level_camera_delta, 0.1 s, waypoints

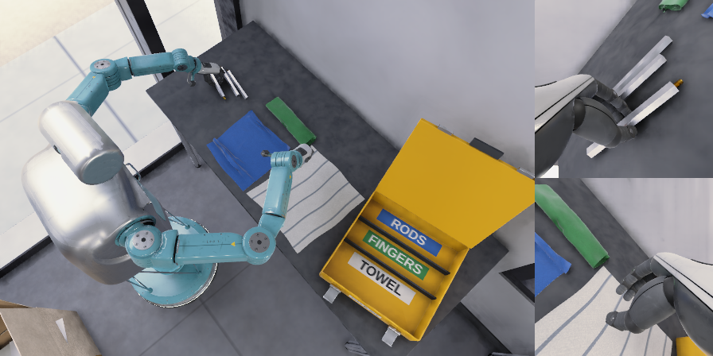R 67 1236 580, 0 100 0, 68 -1 74, 30, tips 15 24 125, 21 69 125, 4 69 125. L -290 1324 1017, 0 100 0, -88 0 -47, 15, tips 15 -38 124, 21 -67 126, 4 -69 124. Base. Camera 1339, -4 92 39, 100 4 0

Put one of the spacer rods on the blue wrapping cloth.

R501500500500500500501t500500500i500500500m500500500 L500480495501499500486t502487495i500512497m500503499 B500500500
